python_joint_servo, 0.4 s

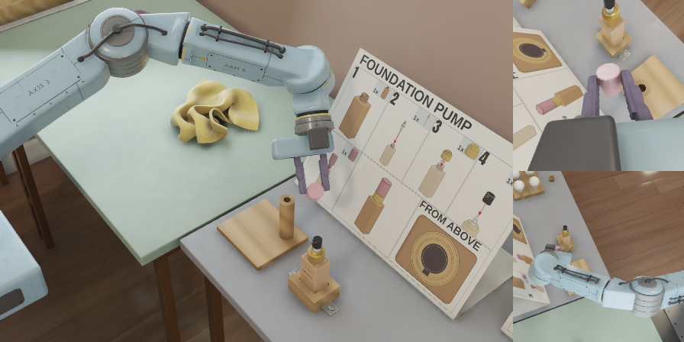R joints -6 71 -62 61 -11 79 68, 628 -329 148, -34 -64 -69, -86 50 -5, 28. Torso joints 508. Camera 14 -963 1001, 44 58 -68, 79 -61 -1
arm.servo_j([-0.102, 1.237, -1.087, 1.072, -0.192, 1.379, 1.180])
arm.gripper.move(0.028)
torso.move(0.508)

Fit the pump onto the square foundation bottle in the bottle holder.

arm.servo_j([-0.060, 1.471, -1.351, 1.029, -0.442, 1.492, 1.216])
arm.gripper.move(0.000)
